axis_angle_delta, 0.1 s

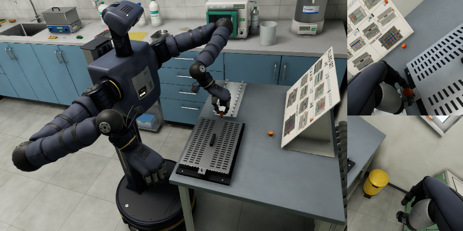R 459 -402 1083, 0 0 -100, 100 0 0, 5, tips 15 33 124, 16 61 125, 6 44 74, -10 40 66, -21 39 59. L 444 117 953, 0 0 -100, -98 -18 0, 4, tips 15 -33 125, 15 -61 126, 6 -44 65, -10 -42 58, -21 -41 52. Base. Camera 834 -765 1707, -48 63 -61, 85 52 -13

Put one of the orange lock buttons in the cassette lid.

right position: 0.0 0.1 0.0; gripper: 0.5; thumb: 0.0 0.0 0.0; index: 0.0 0.0 0.0; middle: 0.0 0.1 -0.1; ring: 0.0 0.1 -0.1; little: 0.0 0.0 0.0
left position: 0.0 0.0 -0.4; rotation: -0.76 0.43 -0.49 0.2; gripper: 0.0; thumb: 0.1 -0.9 -0.2; index: 0.2 0.8 -0.2; middle: 0.0 0.0 0.0; ring: 0.0 0.0 0.0; little: 0.0 0.0 0.0
base: 0.0 0.0 0.0
